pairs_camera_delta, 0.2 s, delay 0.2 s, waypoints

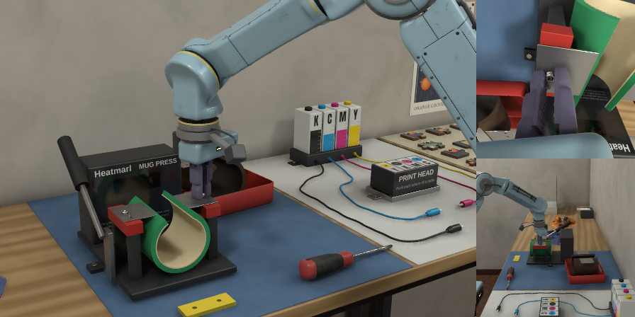R -63 51 1045, -1 95 31, -61 24 -76, 10. Camera 497, 0 -95 -31

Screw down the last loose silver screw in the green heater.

position x=-1 y=-1 z=+4 rotation rx=-0.7 ry=+50.2 rz=+15.9 grip=-10
